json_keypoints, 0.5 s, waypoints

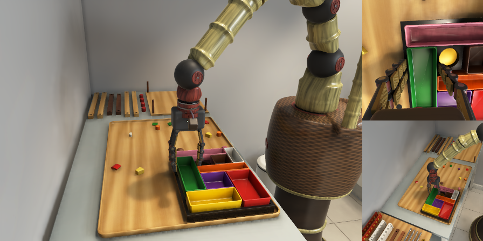R 510 417 917, -1 0 -100, -94 -33 1, 66. Base. Camera 422 1164 1379, 13 -91 -39, -99 -15 3
{"arm": {"points": [510.4, 416.9, 1037.2, 550.4, 431.0, 916.9, 469.1, 402.2, 917.5]}, "base": [0.0, 0.0, 0.000]}

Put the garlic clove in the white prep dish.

{"arm": {"points": [543.2, 387.0, 1070.9, 564.5, 393.7, 950.7, 520.7, 379.3, 951.0]}, "base": [-0.1, 0.0, 0.000]}
